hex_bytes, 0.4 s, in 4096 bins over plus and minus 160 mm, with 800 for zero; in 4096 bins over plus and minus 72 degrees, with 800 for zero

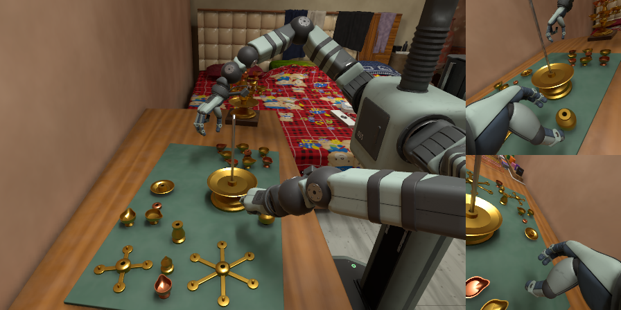R -65 409 871, 6 99 -14, -86 -2 -51, 41, tips 13 12 104, 20 66 105, 5 66 105, -8 34 55. L 87 468 550, 24 87 44, 88 0 -48, 56, tips 13 -5 105, 20 -74 105, 5 -74 105, -8 -34 56. Base. Camera 547, 1 50 87, 100 -2 0

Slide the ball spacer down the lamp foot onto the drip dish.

8008008008008008007D080080080080080080080080080080080080081A7F6A0580B7FC8066BF7FE7C5800800839800801842800800800800800800800
